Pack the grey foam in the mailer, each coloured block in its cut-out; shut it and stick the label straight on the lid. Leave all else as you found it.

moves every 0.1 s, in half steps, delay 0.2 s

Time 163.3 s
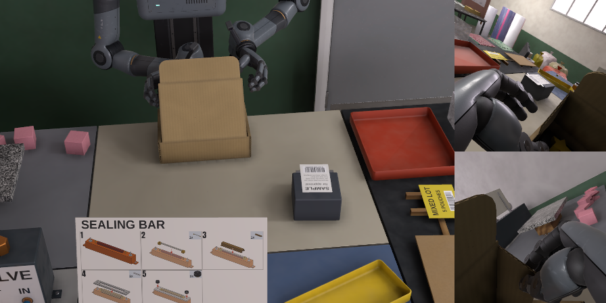C538 R444782670509531405402485486000t517541623i524556624m506555624r486543556e391794761 L505779688458538418414511549041t517482623i526425625m506425624r487460567e551772813

R503504476 B489500500
R503504471 B487500500
R503504471 B486500500
R504504469 B485500500
R503502471 B486500500
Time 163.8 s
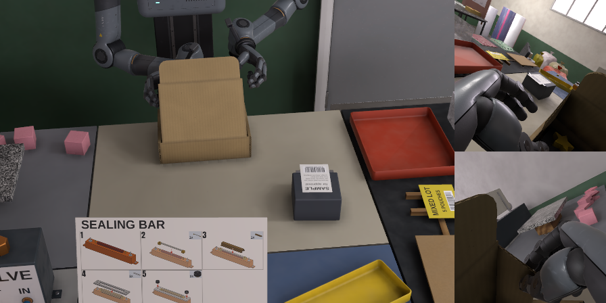C538 R444783670509532405402485486000t517540623i524556624m506555623r486543556e392794763 L504779693458538418414511549041t517482623i526425625m506425624r487460567e551772818

R502502474 B488500500
R502504478 B490500500
R502502483 B492500500
R501502488 B495500500
hold
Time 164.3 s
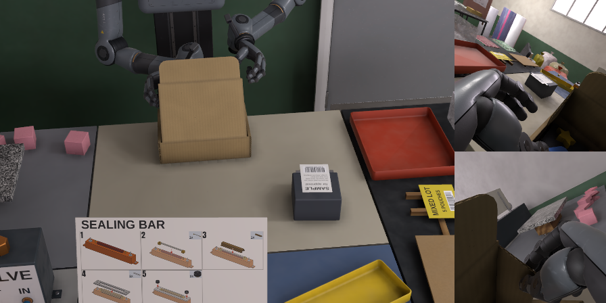C538 R444783670509532406402485486000t517540623i524556624m506555624r486543556e394793766 L504779700458538418414511549041t517482623i526425625m506425624r487460567e550772825

hold
L501500497i500501500
L509496491501502497500t500495500i499506500m500505500
L518490479503502492500
L535482459506506486500i499505500m500505500
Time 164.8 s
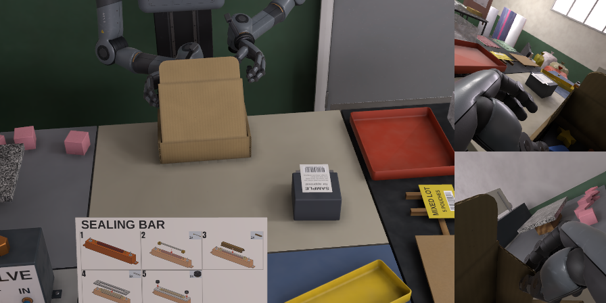C538 R444783670509532406402485486000t517540623i524556624m506555623r486543556e394793766 L504779700458538418414511550040t517482623i526425625m506425624r487460567e550772826

L548474441509508479500t500496500m500503500e553486438
L550464428511510474500t500499500i500502500m500501500e567476417
L546454419509510470500t500495499i500504499m500503499r500500499e567468404
L532442415508510469500t500501500i500501500m500501500r500500501e563462392
L517432416507512467500t500496499i500502499m500502499r500500499
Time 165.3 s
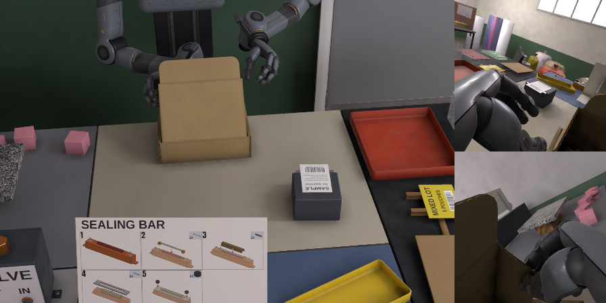C538 R444783670509532406402485486000t517540623i524556624m506555623r486543556e394793766 L514772686460550423421522556028t517476623i525432625m506431624r487460567e560769813

L496426423507512467500t500500501i500498500m500499500r500500501
R499500498 L477422431506510468500
L458420445502510470500m500499501e507466385
L444420457501510472500e499466390
L430422471499510473500e484472393
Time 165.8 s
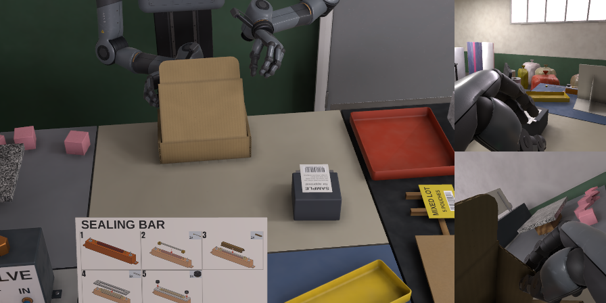C538 R444783670509532406402485486000t517540623i524556624m506555623r486543556e394793766 L514754666470565430436541565026t517474624i525432624m506432624r487460567e572759783

L419426484498510471500e475476396
L411432502498512470500e467478402
L407442517496512471500e461480412
Rt501511496i499491497m500497499 L407458533494512471500r500500499e457482423
L406476545494512471500e456486433
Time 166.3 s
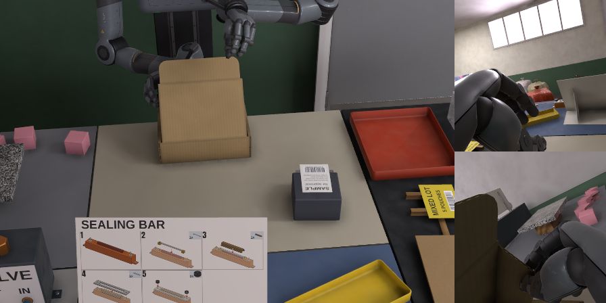C538 R444783670509532406402485486000t517540623i524556624m506555623r486543556e394793766 L494735662482571431456556570026t517474624i525432624m506432625r487460567e567752755

L410494556492512472500e454492443
L413508562492510472500e452498448
L416524564491510475500e449504455
L423536563492510477500e446514463
L430542560492508481500e438546481
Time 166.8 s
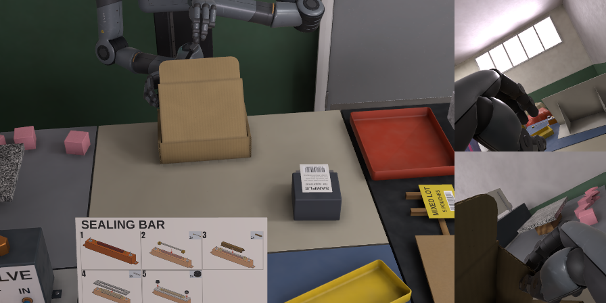C538 R444783670509532406402485486000t517541623i524556625m506555624r486543556e394793766 L471732677494569427479570568026t517474624i525432624m506432625r487460566e554749737

L438540551494508485500e435570500
L455532535497506490500e448566514
L473522521497502495500e465548516
L487510509498502496500e483524511
hold
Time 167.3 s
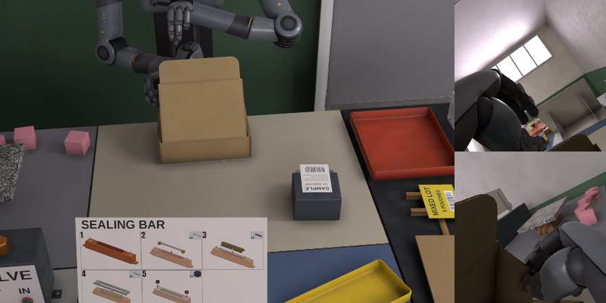C538 R444783670509532406402485486000t517540623i524556625m506555624r486543556e394793766 L455741690499564424494576564026t517474624i525432624m506432625r487460566e539761734

hold
hold
L500504496505500502500
L501510493508500503500e491520514
L501520488514498501500e484534522
L500526482522498502500
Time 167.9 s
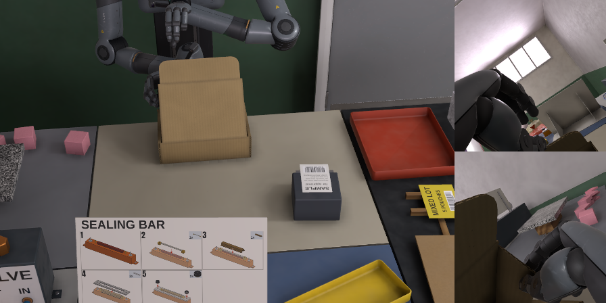C538 R444783670509532406402485486000t517540623i524556625m506555624r486543556e394793766 L454742690499565424495576565026t517474624i525432624m506432625r487460566e536764735

L500532475524500503500
L501534472522500502500
L502534470514500501500
L502530470507500501500
L504524473504500500500
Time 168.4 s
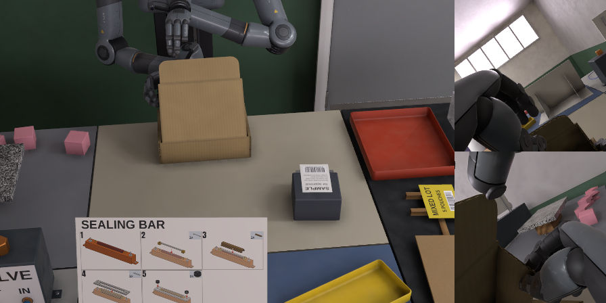C538 R444783670509532406402485486000t517540623i524556625m506555624r486543556e394793766 L454750685499578437493563578026t517474624i525432624m506432625r487460566e534770739

L503518480503500501500
L501510488
hold
L500500500
hold
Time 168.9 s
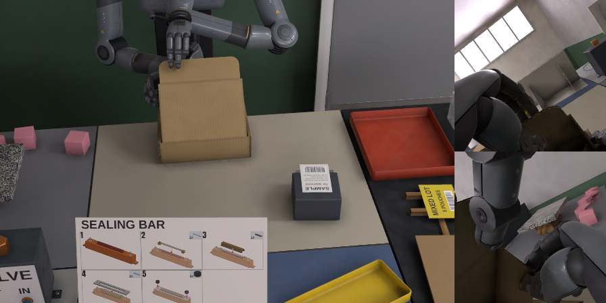C538 R444783670509532406402485486000t517540623i524556625m506555624r486543556e394793766 L455756679498580441493559580026t517474624i525432624m506432625r487460566e535771741

Lt500496500i500502500m500503500
Lt500494500i500504500m500505500
Lt500494500i500504500m500505500
Lt500494500i500504500m500505500
Lt500495500i500504500m500505500
Lt500495500i500504500m500505500
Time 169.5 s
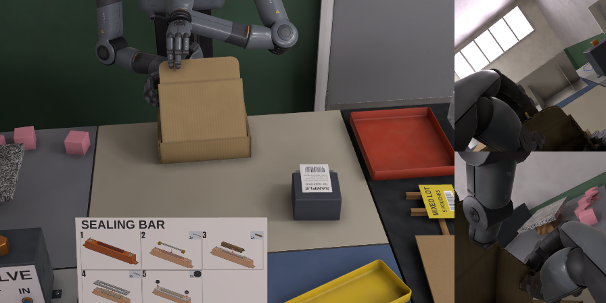C538 R444783670509532406402485486000t517540623i524556625m506555624r486543556e394793766 L455756680498580440493559580016t517469624i525436624m506437625r487460566e535771741

Lt500495500i500505500m500500499
Lt500495499i500505500m500499499
Lt500494500i500505500
Lt500497499i500501500m500503500
Lt501490496i500504498m500507498r500500498
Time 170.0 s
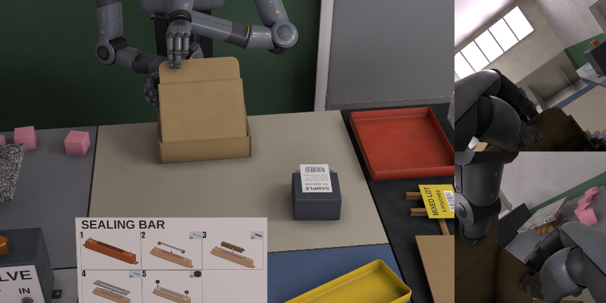C538 R444783670509532406402485486000t517540623i524556625m506555624r486543556e394793766 L455756679498580440493559580005t517461624i525441625m506439624r487460566e535771741

Lt502482492i499509496m500511496r500500497
Lt503478490i499512495m500511495r500500497
Lt503480490r500500497
Lt503479490i499512495m500511495r500500497
Lr500500497
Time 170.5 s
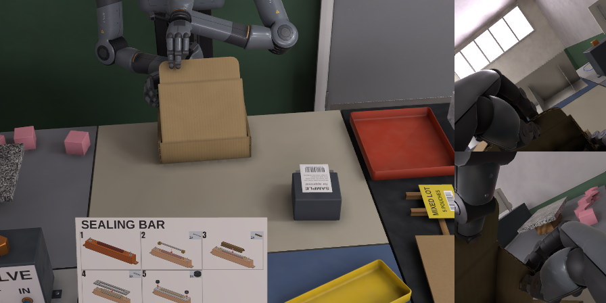C538 R444783670509532406402485486000t517540623i524556625m506555624r486543556e394793766 L455756679498580440493559580000t517457622i524443624m506442624r487460563e535771741

Lr500500497
hold
Lr500499498
hold
hold
Rt500505498i500495498m500499499 Lm500511495r500499498
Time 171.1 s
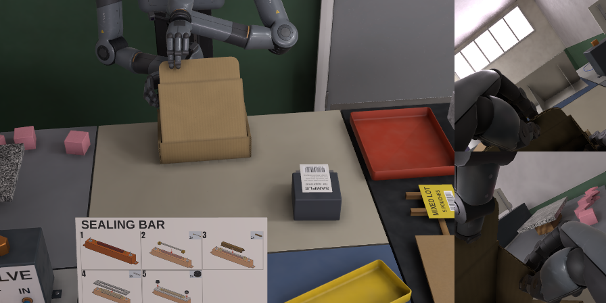C538 R444783670509532406402485486000t517540623i524556625m506555624r486543556e394793766 L455756679498580440493559580000t517457622i524443624m506442624r487459558e535771741

Rt500501500i500499500m500499500
Rt500499500i500501500m500501500
Rt500499500i500502500m500502500
Rt500498500i500502500m500503500
Rt500497500i500503500m500503500
Rt500490500i501508500m500509501r500498504
Rt500486500i501513500m500514501r500497506
Rt500483500i502516500m500517500r500497507
Rt500482500i502517500m500518500r500499506
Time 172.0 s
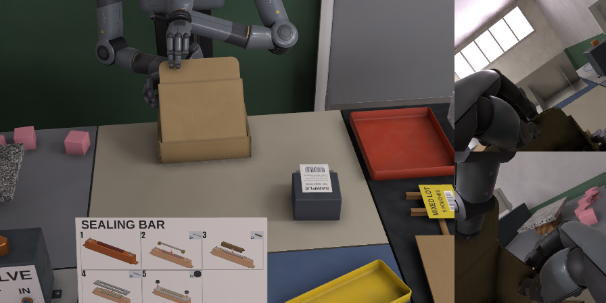C538 R444783670509532406402485486009t517535624i525561625m506560624r486543557e394793766 L455756679498580440493559580000t517457622i524443624m506443624r487458556e535771741

Rt500481500i502517500m500518500r500500504
Rt500481500i502517500m500518500
Rt500485500i501514500m500513500r500500501
Rr500500501
Rm500503500
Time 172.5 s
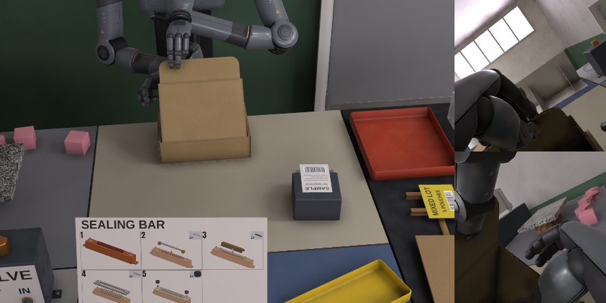C538 R444783670509532406402485486064t517507624i527587625m506588625r487540566e394793766 L455756679498580440493559580000t517457622i524443624m506443624r487458556e535771741

hold
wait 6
R499500507 Lt504480491m500512494r500499500
R497504520
R493506533
R490508546
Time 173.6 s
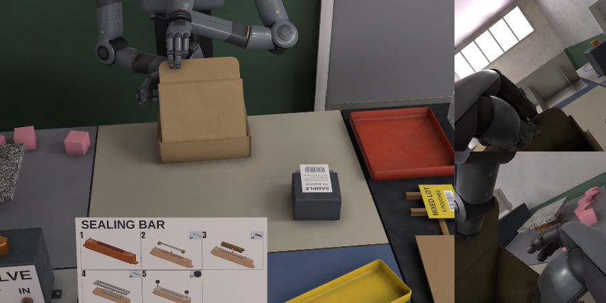C538 R444783670509532406402485486081t517498624i528595625m506595625r487540567e394793766 L455756679498580440493559580000t517457622i524443624m506443624r486458556e535771741

R482510543499498498500
R467514527502494495500
R444518498505488493500
R421520467508480489500e410480518
R413516446509474486500e397468511
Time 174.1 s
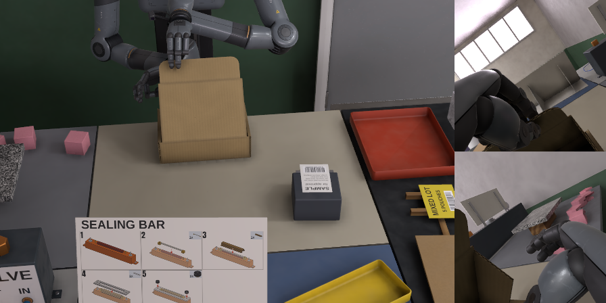C538 R439785680511533406402487484081t517498624i528595625m506595625r487540567e387794775 L455756680498580440493559580000t517457622i524443624m506443624r486457556e535771741

R415510438510472485500e403462508
R426504437512470485500e425464512
R439500440514470484500e448472516
R449494441514470484500
R458490445514470484500
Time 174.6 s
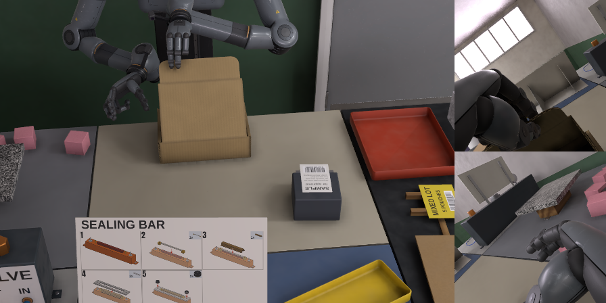C538 R419790667537538415408501461081t517498624i528596625m506595625r487540567e363786779 L455756679498580440493559580000t517457622i524443624m506443623r486457556e535771741

R468488449515470485500
R478488450516470487500
R488488452516470487500e443438448
R496488457516470487500
R499488460518468486500
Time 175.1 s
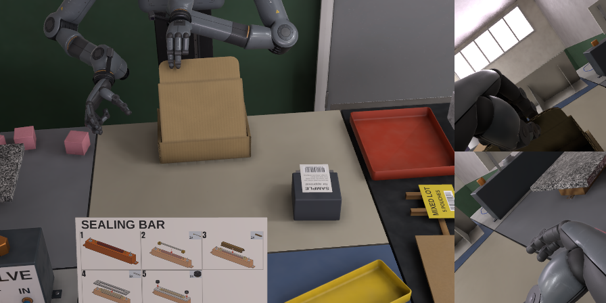C538 R410787654564540435424520438081t517498624i528596625m506595625r487540567e350775775 L455756680498580440493559580000t517457622i524443624m506443624r486457556e535771741

R505490463519468488500
R512494467519470490500
R518496470519470490500
R524498472519470490500
R526500473519470490500
